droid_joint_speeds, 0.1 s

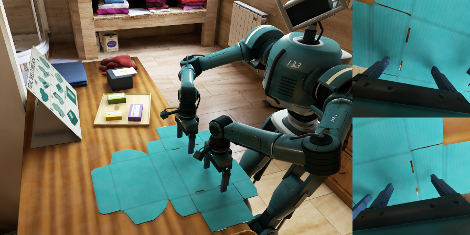R joints 68 22 -76 94 -110 95 -113, 454 -51 35, 1 3 -100, 3 -100 -2, 99. L joints 88 40 -104 108 -96 76 -108, 422 148 27, 0 0 -100, 4 -100 0, 110. Torso joints 406. Base. Camera 831 822 778, -30 -78 -55, -94 34 3

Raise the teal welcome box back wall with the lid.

[-0.23, 0.61, 0.64, 0.08, 0.12, -0.60, -0.22, 0.47, -0.03, -0.24, -0.01, 0.60, -0.16, 0.06, 0.72, 0.00, -0.004, 0.000, 0.000, 0.00]
